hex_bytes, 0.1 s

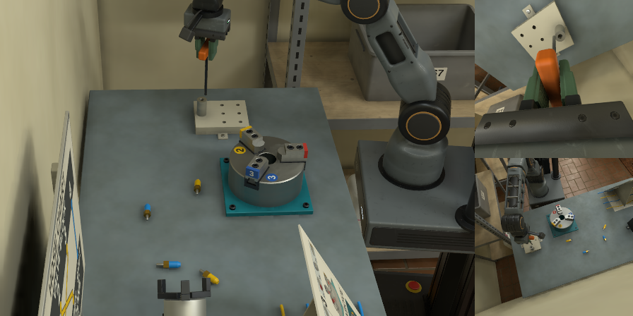R -27 951 1572, 0 100 0, -97 0 24, 17. Base. Camera 1162, 3 63 78, 100 -5 0

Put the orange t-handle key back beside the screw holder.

7D68218527FF8026F4FF5800800800
